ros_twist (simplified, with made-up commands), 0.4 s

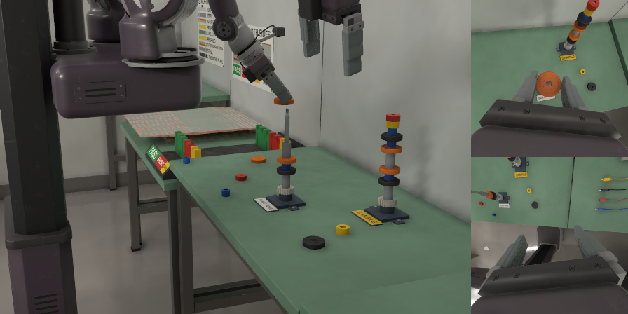R 323 -256 438, 23 23 -95, 17 -97 -19, 94. L 475 226 288, 59 -22 -78, -36 -93 -1, 48. Base. Camera -171 -1098 543, 35 90 -27, 93 -36 -1

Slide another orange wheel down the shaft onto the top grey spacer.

right_twist: {linear: {x: 0.000, y: 0.000, z: 0.000}, angular: {x: 0.00, y: 0.00, z: 0.00}}
right_gripper: {position: 0.094}
left_twist: {linear: {x: 0.014, y: -0.005, z: -0.048}, angular: {x: -0.02, y: -0.01, z: 0.00}}
left_gripper: {position: 0.038}
cmd_vel: {linear: {x: 0.000, y: 0.000}, angular: {z: 0.000}}
